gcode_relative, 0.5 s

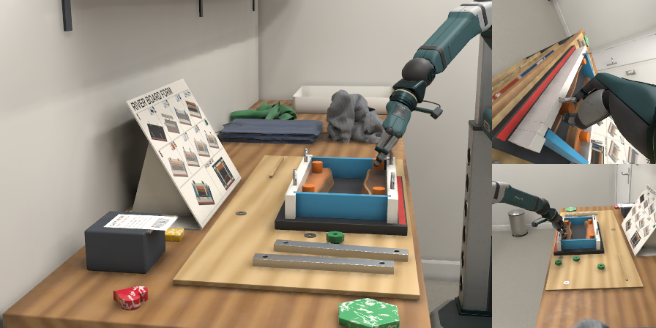R 656 -442 92, -3 -44 -90, 99 -11 2, 11, tips 15 29 124, 16 64 126, 7 45 62. Base. Camera 2295 -466 462, -96 -17 -23, -17 98 -1

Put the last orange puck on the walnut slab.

G91 G1 X0.1 Y-0.3 Z-10.7 A0.0 B0.0 C0.0 S0.0
M100 (thumb) 1.1 -0.4 0.8
